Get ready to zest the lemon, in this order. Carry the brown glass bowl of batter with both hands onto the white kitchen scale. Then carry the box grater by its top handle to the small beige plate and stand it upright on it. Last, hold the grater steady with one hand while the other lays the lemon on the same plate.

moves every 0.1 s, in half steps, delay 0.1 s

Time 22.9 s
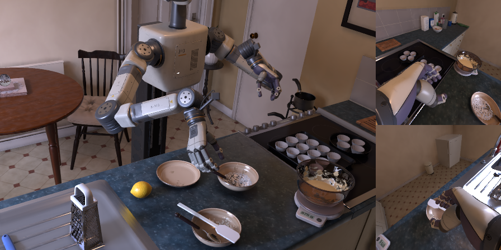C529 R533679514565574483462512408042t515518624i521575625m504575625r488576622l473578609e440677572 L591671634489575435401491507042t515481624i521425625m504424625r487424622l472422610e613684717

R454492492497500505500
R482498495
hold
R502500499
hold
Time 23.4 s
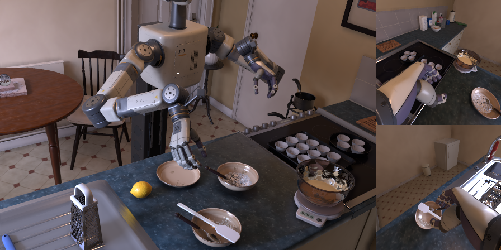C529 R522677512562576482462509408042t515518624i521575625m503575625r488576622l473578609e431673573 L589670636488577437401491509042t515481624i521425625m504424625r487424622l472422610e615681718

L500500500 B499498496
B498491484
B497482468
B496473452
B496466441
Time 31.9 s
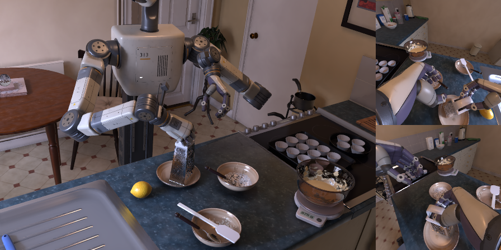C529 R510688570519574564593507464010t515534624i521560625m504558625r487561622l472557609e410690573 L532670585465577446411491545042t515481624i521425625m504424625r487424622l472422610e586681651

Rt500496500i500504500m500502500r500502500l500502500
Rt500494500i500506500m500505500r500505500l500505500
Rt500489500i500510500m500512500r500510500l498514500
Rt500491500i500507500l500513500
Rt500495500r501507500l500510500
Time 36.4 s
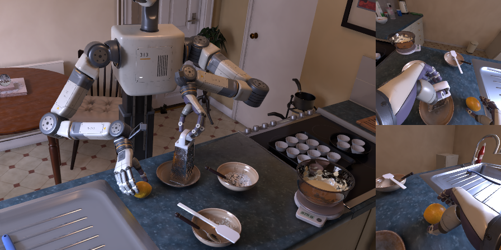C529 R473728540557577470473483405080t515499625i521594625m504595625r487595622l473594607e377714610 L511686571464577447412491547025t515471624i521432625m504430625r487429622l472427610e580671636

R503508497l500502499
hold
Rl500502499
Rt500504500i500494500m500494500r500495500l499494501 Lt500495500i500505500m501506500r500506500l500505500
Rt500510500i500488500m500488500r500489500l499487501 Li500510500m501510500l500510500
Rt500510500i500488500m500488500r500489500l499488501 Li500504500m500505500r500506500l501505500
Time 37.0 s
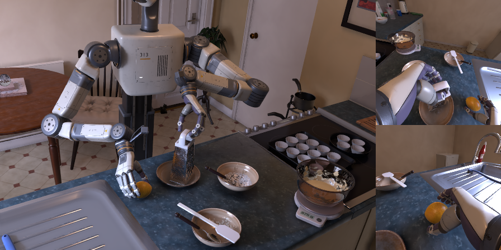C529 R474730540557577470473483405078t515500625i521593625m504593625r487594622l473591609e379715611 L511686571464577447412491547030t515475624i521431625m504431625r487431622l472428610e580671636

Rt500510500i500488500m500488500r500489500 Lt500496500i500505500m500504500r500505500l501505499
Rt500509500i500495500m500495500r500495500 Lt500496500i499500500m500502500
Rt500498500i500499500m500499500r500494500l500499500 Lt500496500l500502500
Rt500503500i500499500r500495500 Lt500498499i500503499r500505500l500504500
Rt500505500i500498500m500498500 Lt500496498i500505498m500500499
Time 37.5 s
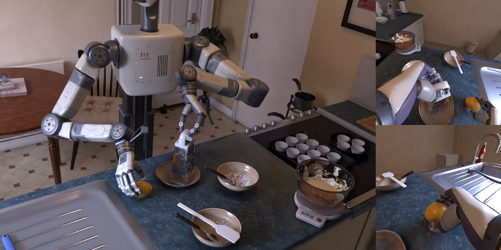C529 R474730540557577470473483405057t515508625i521579626m504582626r487579622l472578610e379715611 L511686571464577447412491547018t515470625i521436626m504439625r487438622l473437609e580671636

R500496500t500507500i500497500 Li500505499
R500474500498502501500m500497499l500499500 Lt500494499i500505499m500501500r500502499l500503500
R502452506496504501500i500497499l500498500 Li500505499r500502499
R505440528494506502500t500507499e516502491
R511442555494508502500e521512502 Lm500501500r500501500
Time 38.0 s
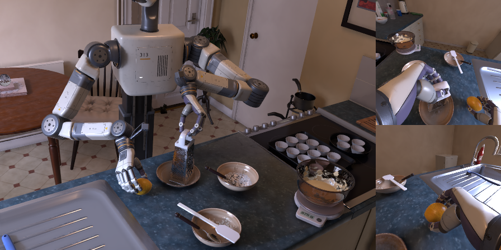C529 R474725540556576468471482406056t515508625i521578625m504581625r487577622l472577610e380715610 L511686571464577447412491547016t515470624i521437625m504440625r487442622l472442609e580671636

R516462583494508502500i500498500e529526523 L501500502
R524486601494508502500e538536541
R533500607495508504500e549540549
R544504606495508504500e562540552
R552504600494508502500e570536551
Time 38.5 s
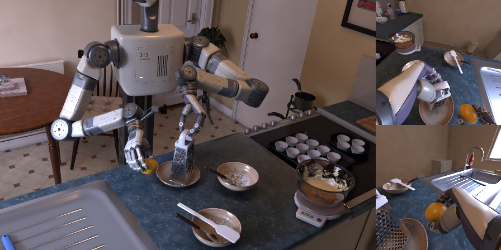C529 R479717561552576460465476409056t515509624i521578625m504581625r487577622l472576610e388722617 L511686571464577447412491547016t515470624i521437625m504441625r487442622l473442609e580671636

R556508590494508502500e571532549
R547516558494506502500
R536522527496504501500
R519516507
hold
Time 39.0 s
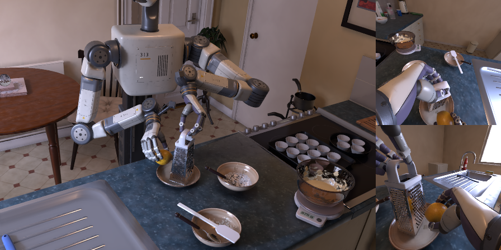C529 R491720579548574453460471413056t515509624i521578625m504581625r487577622l472576610e404729627 L511686572464577447412491547016t515470624i521437625m504441625r487442622l473442609e580671636

R500500500
hold
R502502499
R507512496
R513522494
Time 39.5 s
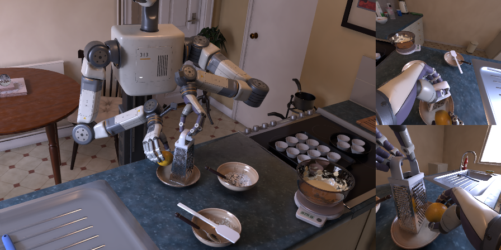C529 R492721579548574453460471413056t515509624i521578625m504581625r487577622l472576610e404729628 L511686571464577447412491547016t515470624i521437625m504441625r487442622l473442609e580671636

R513524494
R509524495
R507522496
R503518497e496498495
R502510499
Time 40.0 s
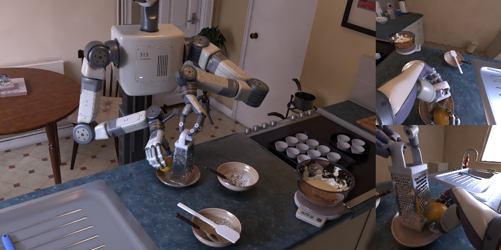C529 R495727578548574453460471413056t515509624i521578625m504581625r487577622l472576610e404729628 L511686571464577447412491547016t515470624i521437625m504441625r487442622l473442609e580671636

hold
hold
Rt499505500
Rt500502500i500499500m500499500r500499500
Rt500499500i500501500m500501500r500501500l500501500
Rt500497500i500504500m500504500r500504500l500504500
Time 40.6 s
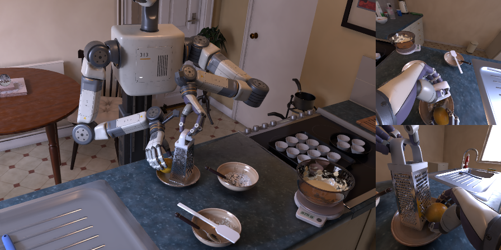C529 R495728578548574453460471413056t515509624i521578625m504581625r487577622l472576610e404729628 L511686571464577447412491547016t515470624i521437625m504441625r487442622l473442609e580671636

Rt500495500i500506500m500505500r500506500l500506500
Rt500486500i500517500m500514500r500518500l500518497
Rt500490500r500517500l500517497
Rt500495500
R498498501l500504498
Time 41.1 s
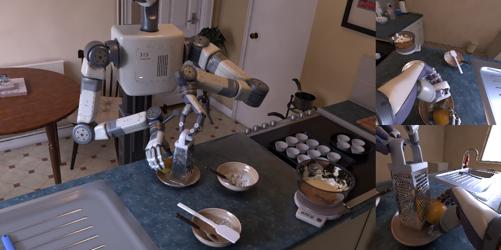C529 R495728578548574453460471413083t515496624i521594626m504594625r487593622l472594608e404729628 L511686571464577447412491547016t515470624i521437625m504441625r487442622l473442609e580671636

R495480504t500501500l500502499
R488460509t500495500i500506500m500506500r500506499l500507497
R478446510t500493499i500508499m500508500r500508499
R465442508l499507497e492498492 Lt501495499i500504499
R445448490e470492481 Lt500498500i500501500
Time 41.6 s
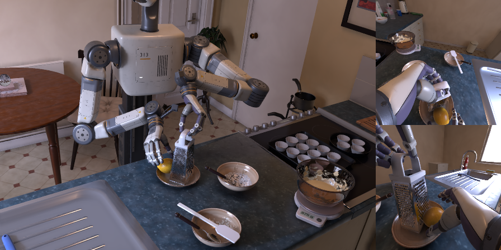C529 R493721579548574453460471413096t515491624i521602625m504602625r487602621l473599605e404729628 L511686571464577447412491547016t515470624i521437625m504441625r487442622l473442609e580671636

R432456471l500502499e452484476 Lt500501500i500499500m500499500r500499500l500499500
R431464451e442478470 Lt500503500i500497500m500496500r500496500l500496500
R435472435e439472465 Lt500505500i500495500m500494500r500495500l500494500
R441478427e440470462 L500500500t500515500i500484500m500482501r500481499l499482501
R443480422e441466464 L500496500t500504500i500495500m500493500r500490499l500490500
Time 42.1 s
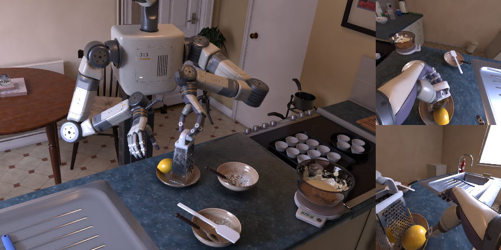C529 R476710570548574453460471413096t515489623i521604624m504604625r487605621l472603603e392725621 L511686571464577447412491547023t515473625i521434626m504437625r487439622l472439609e580671636

R444478424e441462466 L500474500t500512500i500488500m500486500r500483499l501484500
R442476431e440460471 L500450500t500518500i500483500m500482500r501484501l500480498
R450480447e453466480 L505434505m500482500r501484501l500482498
R465484462e466474489 L516428514r500489500l500490498e516442500
R482492480 L542436532l500496499e546418533
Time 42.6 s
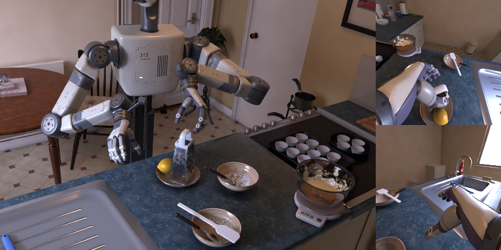C529 R462704552548574453460471413096t515489623i521604624m504604625r487605621l472603603e377715613 L511677572464577447412491547070t515495625i521410626m504411626r488413623l472410608e579666634

L560452546e563424564
L561468548e554456568
L545476535
L521488517
L505496503
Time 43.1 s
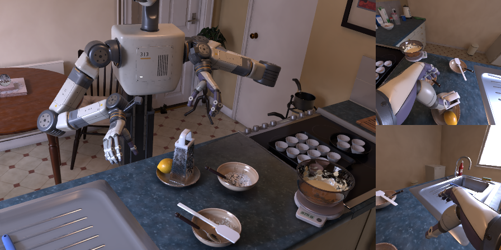C529 R460703550548574453460471413096t515489623i521604624m504604625r487605621l472603603e374713613 L523665582464576446412491547076t515499625i521408626m504408625r487407622l472406607e591652646

hold
hold
hold
hold
hold
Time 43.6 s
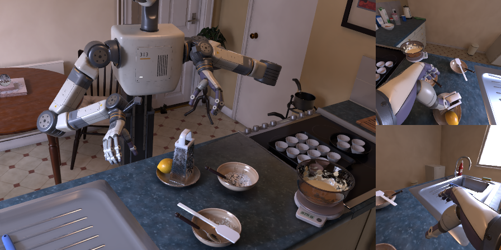C529 R460703550548574453460471413096t515489623i521604624m504604625r487605621l472603603e374713613 L524665582464577447412491547076t515499625i521408626m504408625r487407622l472406607e592652647

R499500498
hold
hold
hold
hold
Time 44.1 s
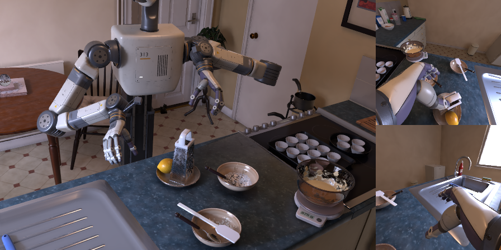C529 R460703549548574453460471413096t515489623i521604624m504604625r487605621l472603603e374713613 L524665582464577447412491547076t515499625i521408626m504408625r487407622l472406607e592652647

hold
hold
hold
hold
hold
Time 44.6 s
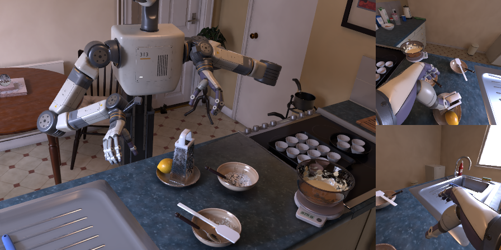C529 R460703549548574453460471413096t515489623i521604624m504604625r487605621l472603603e374713613 L524665582464577447412491547076t515499625i521408626m504408625r487407622l472406607e592652647

done
